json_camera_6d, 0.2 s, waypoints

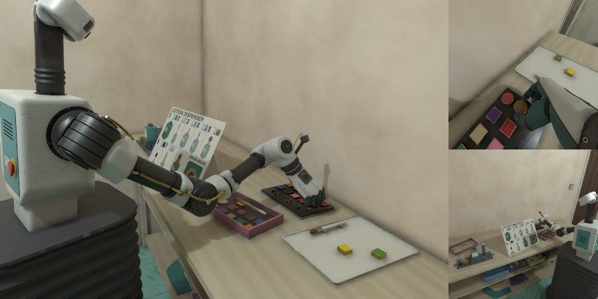R 297 168 1102, 22 71 67, 66 39 -64, 16, tips 15 25 124, 15 68 125, 6 45 63, -10 43 56, -22 42 51. Base. Camera 534, 1 -95 -30
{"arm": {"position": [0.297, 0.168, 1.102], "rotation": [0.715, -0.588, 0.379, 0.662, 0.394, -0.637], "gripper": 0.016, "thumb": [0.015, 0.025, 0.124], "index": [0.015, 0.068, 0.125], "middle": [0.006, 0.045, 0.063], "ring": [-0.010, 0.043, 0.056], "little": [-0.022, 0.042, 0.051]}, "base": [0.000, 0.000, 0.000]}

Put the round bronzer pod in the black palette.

{"arm": {"position": [0.297, 0.171, 1.102], "rotation": [0.714, -0.589, 0.378, 0.663, 0.395, -0.637], "gripper": 0.001, "thumb": [0.016, 0.040, 0.121], "index": [0.018, 0.055, 0.122], "middle": [0.006, 0.045, 0.063], "ring": [-0.010, 0.043, 0.056], "little": [-0.021, 0.041, 0.051]}, "base": [0.000, 0.000, 0.000]}
